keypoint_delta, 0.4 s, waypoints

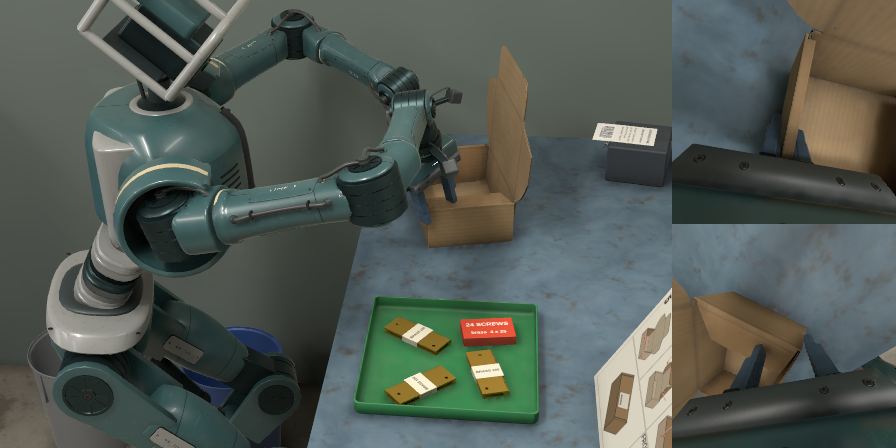R 139 962 1690, 21 96 17, -73 27 -63, 54. L 173 1019 1912, 43 90 3, 8 0 -100, 9. Base. Camera 1040, -2 51 86, 100 4 0

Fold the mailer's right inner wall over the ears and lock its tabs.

R543506472401499541506491547 L498506499504498504505498495 B500500500
